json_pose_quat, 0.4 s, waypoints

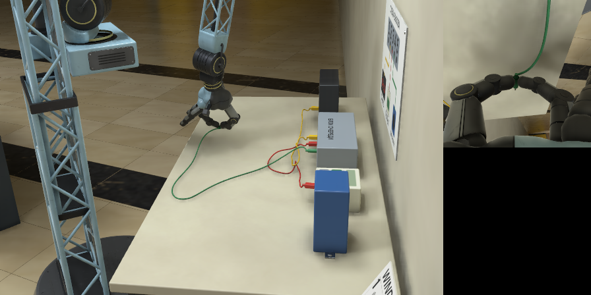R 447 -74 837, 19 27 -94, -71 71 6, 4, tips 0 -16 158, 30 126 155, 0 11 161, -30 127 155. Base. Camera -224 -1783 1579, 33 85 -41, 92 -39 -5
{"arm": {"position": [0.447, -0.074, 0.837], "rotation": [0.140, -0.372, 0.913, 0.093], "gripper": 0.004, "thumb": [0.000, -0.016, 0.158], "index": [0.030, 0.126, 0.155], "middle": [0.000, 0.011, 0.161], "ring": [-0.030, 0.127, 0.155]}, "base": [0.000, 0.000, 0.000]}

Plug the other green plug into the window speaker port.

{"arm": {"position": [0.437, -0.149, 0.856], "rotation": [0.143, -0.301, 0.939, 0.084], "gripper": 0.001, "thumb": [0.000, -0.008, 0.153], "index": [0.030, 0.127, 0.155], "middle": [0.000, -0.001, 0.154], "ring": [-0.030, 0.129, 0.154]}}
